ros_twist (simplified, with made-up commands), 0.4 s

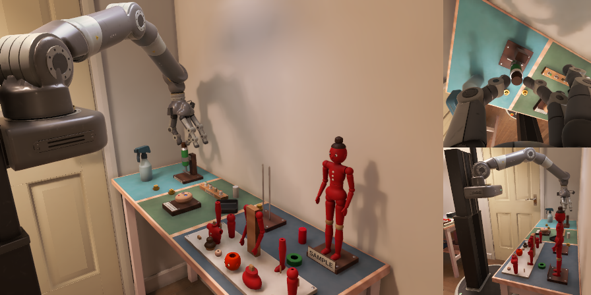R 686 355 874, 2 -5 -100, 20 -98 6, 24, tips 0 -25 176, 30 95 176, 0 22 178, -30 94 176. Base. Camera -156 -782 1243, 66 70 -28, 72 -69 -5

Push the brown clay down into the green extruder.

twist: {linear: {x: -0.010, y: 0.039, z: 0.044}, angular: {x: 0.00, y: 0.00, z: 0.00}}
gripper: {position: 0.032}
thumb: {thumb_x: 0.000, thumb_y: 0.000, thumb_z: 0.000}
index: {index_x: 0.000, index_y: 0.054, index_z: -0.033}
middle: {middle_x: 0.000, middle_y: 0.003, middle_z: 0.000}
ring: {ring_x: 0.000, ring_y: 0.057, ring_z: -0.037}
cmd_vel: {linear: {x: 0.000, y: 0.000}, angular: {z: 0.000}}
